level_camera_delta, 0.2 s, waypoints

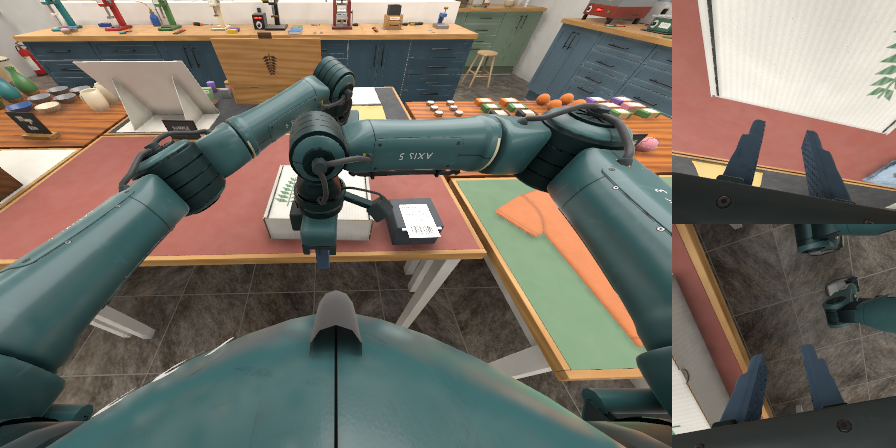R -21 342 231, 0 100 -1, -3 -1 -100, 34. L -5 323 553, 0 90 43, -100 -1 1, 36. Base. Head 0 49. Camera 501, 0 75 66, 100 0 0

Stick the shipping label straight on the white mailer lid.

R500501501500500500500 L500501502500500500500 B490499500
